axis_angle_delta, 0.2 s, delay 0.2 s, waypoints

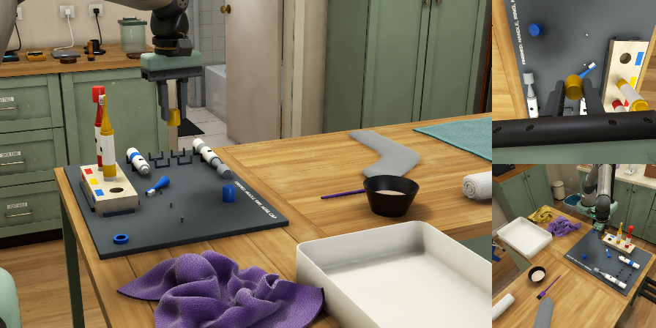R 477 414 190, 0 0 -100, -99 -11 0, 25. Base. Camera 142 -773 524, 36 87 -34, 92 -38 0

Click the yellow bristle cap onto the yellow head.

position: -3.9 1.8 2.8; rotation: 0.85 0.52 -0.08 0.6; gripper: 0.0
base: 0.0 0.0 0.0
